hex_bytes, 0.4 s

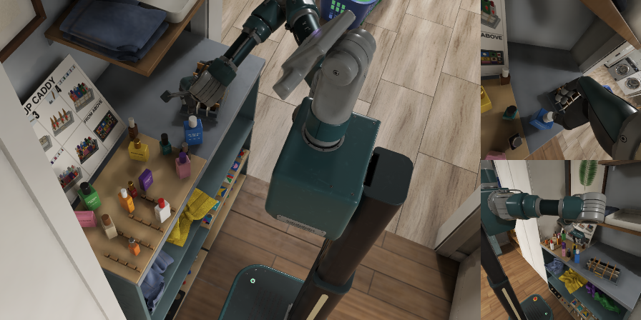R -81 1151 921, -6 100 1, -31 -3 95, 25, tips 15 27 124, 23 67 126, 7 67 125, -10 41 65, -21 38 59. Base. Camera 1321, 5 84 54, 100 -6 0

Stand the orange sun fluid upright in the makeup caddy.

B3D54476A83B7EA48FBC28008008008008008008008008008017F280C800800800800800800
